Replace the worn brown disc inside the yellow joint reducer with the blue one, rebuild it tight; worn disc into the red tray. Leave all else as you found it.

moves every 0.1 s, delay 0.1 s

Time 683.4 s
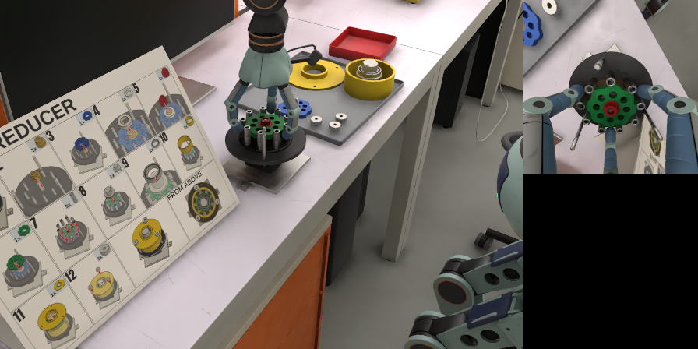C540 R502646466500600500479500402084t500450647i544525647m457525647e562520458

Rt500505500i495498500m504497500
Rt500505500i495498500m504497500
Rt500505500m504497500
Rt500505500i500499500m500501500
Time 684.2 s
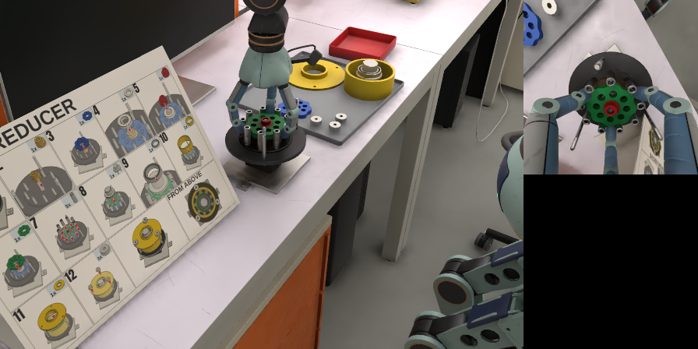C540 R502646466500600500479500402070t500461647i539522647m461523647e562520458

Rt500508498i485492497m514491497
Ri487493498m513493498
hold
hold
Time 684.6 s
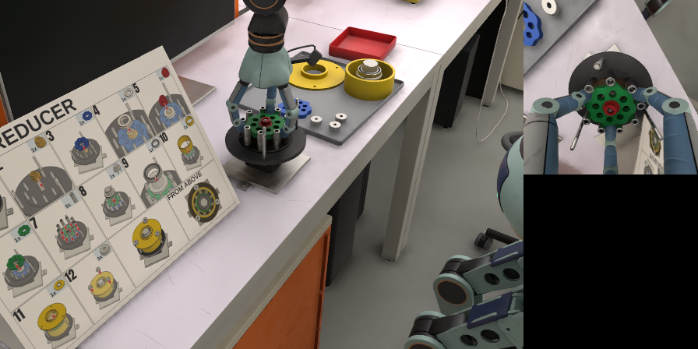C540 R502646466500600500479500402067t500461647i537522646m463521646e562520458

R500493500
R500484500t500508498
R501474500
R501469502
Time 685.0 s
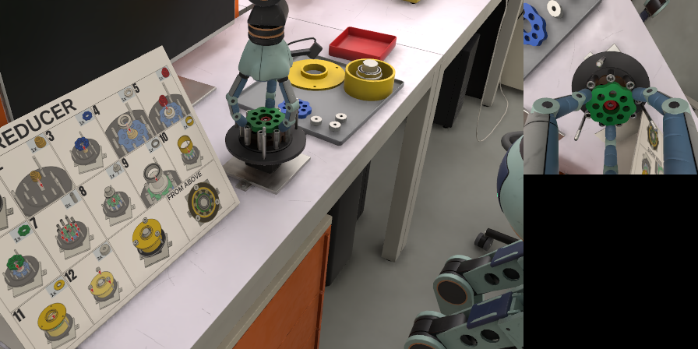C540 R502639466500600500479500402067t500461647i537522647m463521647e565517457

R501468509500499500500
R501472519500498499500
R502483531500498499500
R503495541500497500500
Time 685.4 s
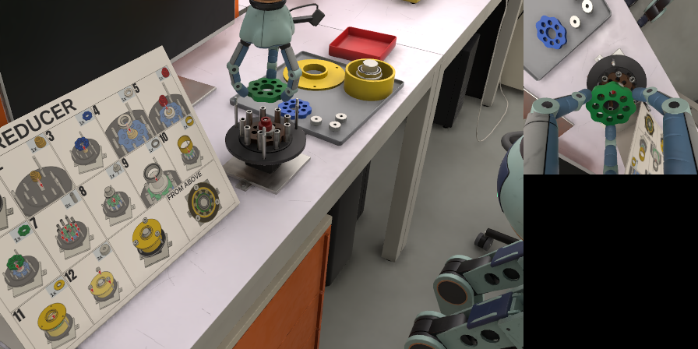C540 R502628472500600500481500402067t500461646i537522647m463521647e570513458

R504502549500497500500
R505504553500497500500
R504507549500497500500
R504513542501497500500
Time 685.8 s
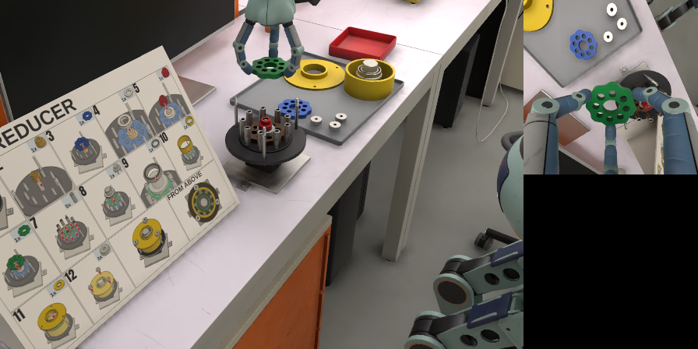C540 R504629493500600499485499401067t500461646i537521647m463521647e570515466

R504522542501497500500
R504529546501496500500
R504532549501496500500
R504532549501497500500
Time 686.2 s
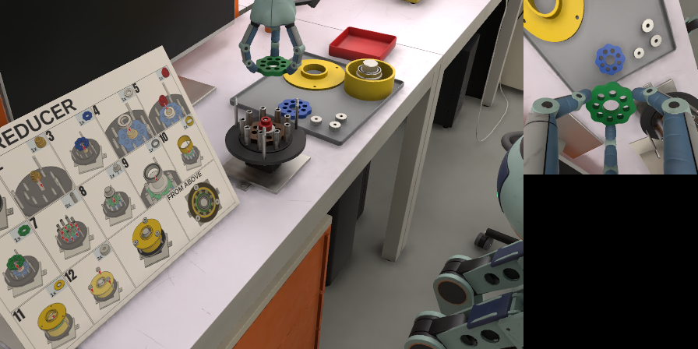C540 R505639512500600499491499400067t500461646i537521647m463521647e566524476

R505532548500497500500
R504531545500497501500
R503529537501498501500
R502527526501498500500
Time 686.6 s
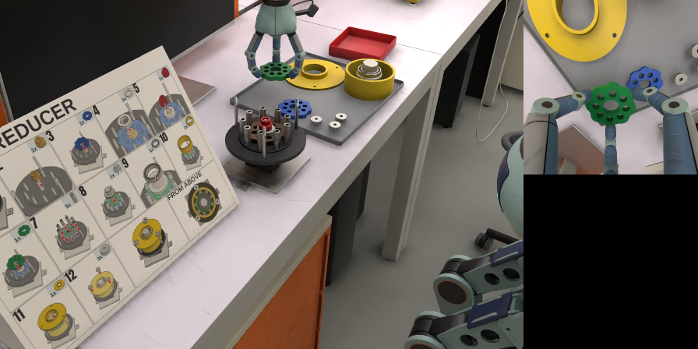C540 R507653533500600499495499400067t500461646i537521647m463521647e563538489

R501525513501499500500
R500525504
R500520500
R500514500
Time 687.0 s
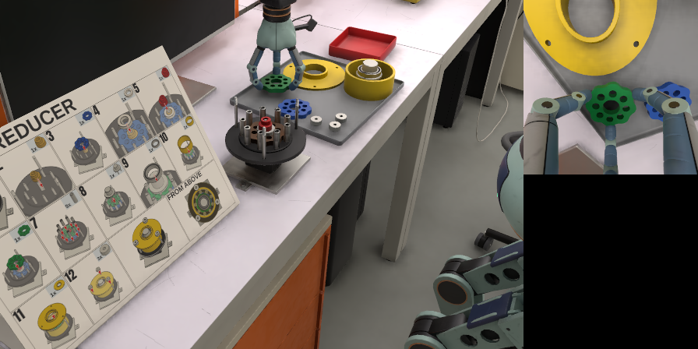C540 R507664538500600499496499400067t500461646i537521647m463521647e560548494

R500507500
hold
hold
Rt500506499i491495498m509496498
Rt500502500i497498500m503499500
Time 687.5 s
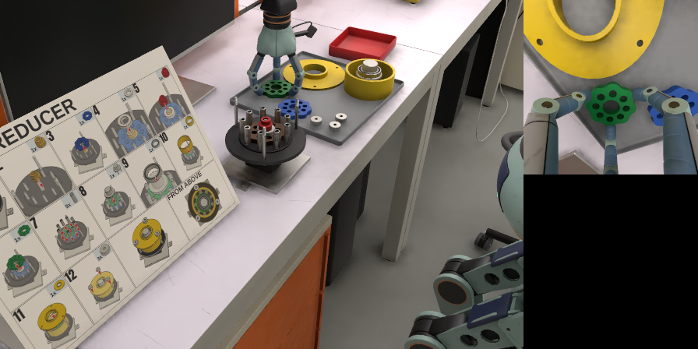C540 R507667538500600500496500400067t500461647i537521647m463521647e560550495

Rt500499500i501501500m499501500
Rt500497500i503502500m497502500
Rt500495500i504503500m496502500
Rt500488500i508505500m491505500
Rt500491500i507504500m491505500
Rm491505500
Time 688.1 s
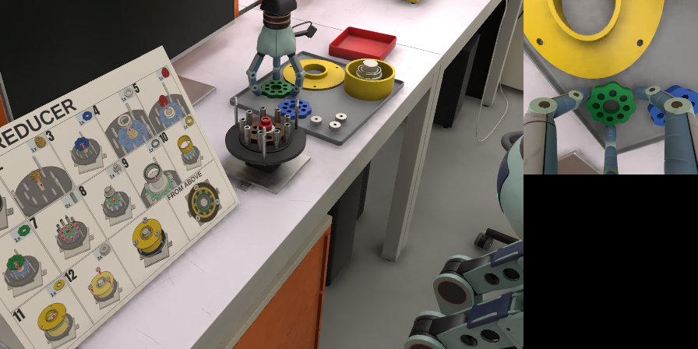C540 R507667538500600500496500400077t500455647i541524647m459524647e560550495

Ri501501500
Ri499499500
R500498500i498499500
R500490500m502499500
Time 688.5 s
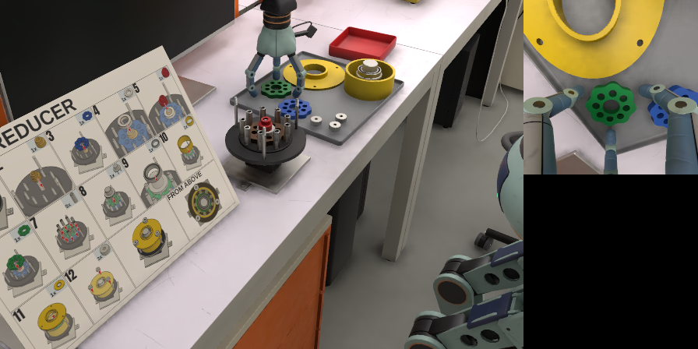C540 R507667538500600500496500400091t500449647i546526647m451528647e560550495

R500483500m505497500
R500487500
hold
R500500500
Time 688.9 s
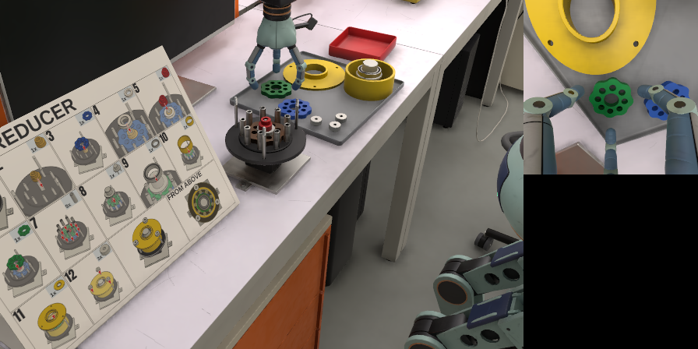C540 R507662538500600500496500400087t500449647i544526647m454526647e561547494

hold
R500498499t500506500i495497500m505497500
R500488496500502500500t500512500i490494500m510494500
R499477490500506500500t500512500i490494500m510494500
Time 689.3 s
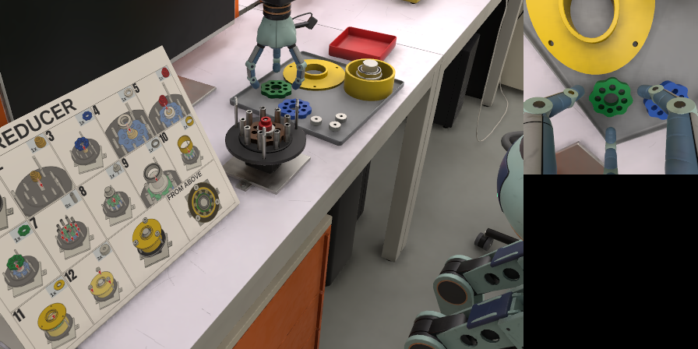C540 R507661538500600500496500400085t500450647i544525647m456525647e561546494

R498471479500514500500t500512500i490494500m510494500
R497470468500521500500t500512500i489494500m511494500
R496467458500526500500t500508500i490494500m511494500
R496463453500529500500t500504499i495497499m505497499
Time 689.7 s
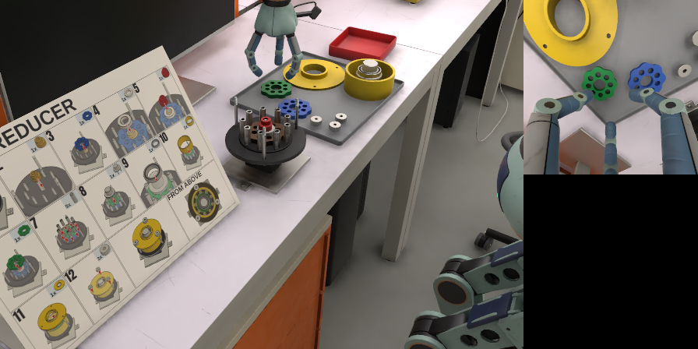C540 R506650529500600500477500403056t500465647i532518647m468518647e563536487

R496463452499530500500t500503500i496498500m504498500
R496465455499528500500t500504499i497498499m503498499
R496471461499524499500t500507499i493496498m507496498
R496479466499521499500t500502499i497498499m502499499
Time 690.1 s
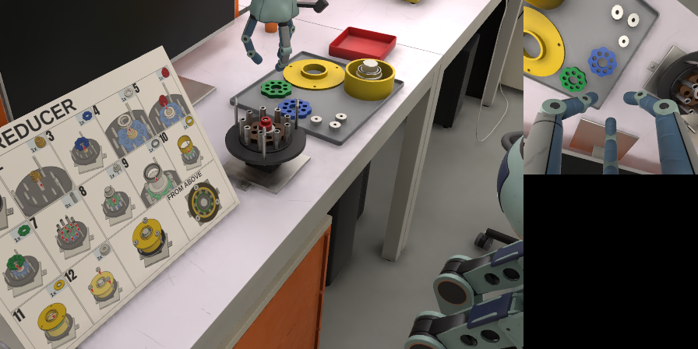C540 R505634509499600501438500421042t500471646i525515647m475515646e568521475

R496489464499523500500t500499501i501500501m499500501
R496495459499526500500t500497501
R496498450499531500500m498501501
R495499445499535500500
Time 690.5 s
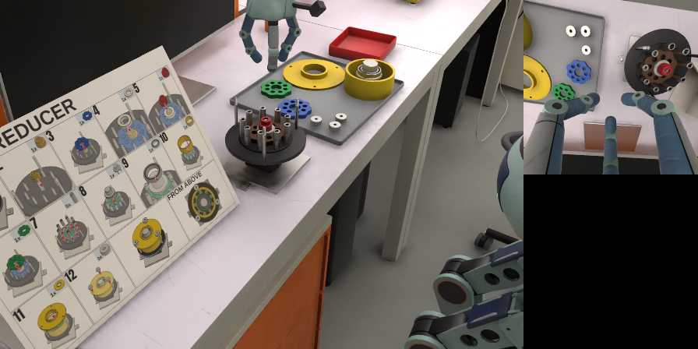C540 R504628493500600500415500448038t500473646i523513646m476513646e570516466

R495500447499534500500
R495502456499528500500
R497514469499520500500
R499526483500511500500
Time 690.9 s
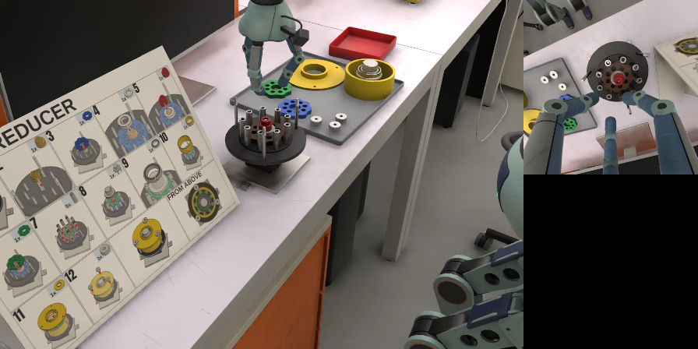C540 R502628470500600500400500493040t500472647i524514647m476514647e570513458

R499531493500505500500
R499529498
R500524500
R500520500
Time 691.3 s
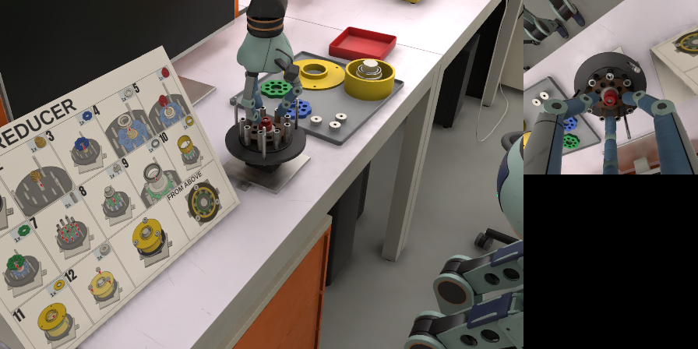C540 R501642466500600500400500504040t500472647i524514647m476514647e563519457

R500512500
hold
hold
hold
